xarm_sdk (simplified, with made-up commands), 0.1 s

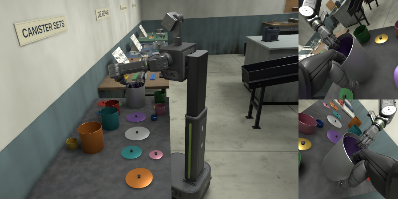R 496 -138 176, 3 0 -100, 0 100 0, 57, tips 12 2 104, 18 65 106, 4 77 105, -10 78 102, -23 76 91. L 496 60 175, 4 -1 -100, 1 100 -1, 57, tips 13 -2 104, 18 -65 106, 3 -77 105, -10 -77 102, -23 -78 90. Base. Camera -677 1448 908, 52 -75 -41, -83 -55 -5
right.set_servo_cartesian([495.7, -138.1, 176.4, -179.8, 1.8, -179.7])
right.set_gripper_position(599)
right.move_thumb(12.5, 1.7, 104.3)
right.move_index(17.8, 65.3, 105.7)
right.move_middle(3.5, 76.9, 105.2)
right.move_ring(-10.4, 77.6, 102.2)
right.move_little(-22.6, 75.9, 91.1)
left.set_servo_cartesian([495.8, 60.2, 174.6, -179.4, 2.1, 179.7])
left.set_gripper_position(600)
left.move_thumb(12.5, -1.7, 104.3)
left.move_index(17.9, -65.4, 105.5)
left.move_middle(3.0, -77.1, 105.1)
left.move_ring(-10.0, -77.2, 102.1)
left.move_little(-22.6, -78.1, 90.3)
base.move(0.0, 0.0, 0.0)

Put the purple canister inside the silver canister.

right.set_servo_cartesian([496.1, -138.8, 215.6, -179.8, 1.9, -179.7])
right.set_gripper_position(609)
right.move_index(17.8, 68.3, 105.7)
right.move_middle(3.6, 76.7, 105.2)
right.move_ring(-10.4, 77.7, 102.3)
right.move_little(-22.7, 77.0, 91.0)
left.set_servo_cartesian([495.9, 60.5, 214.8, -179.4, 2.1, 179.6])
left.set_gripper_position(615)
left.move_thumb(12.6, -1.8, 104.3)
left.move_index(16.9, -69.4, 105.5)
left.move_middle(3.0, -76.9, 105.1)
left.move_ring(-10.0, -77.2, 102.2)
left.move_little(-22.9, -77.4, 89.9)
base.move(-0.1, -0.1, 0.0)
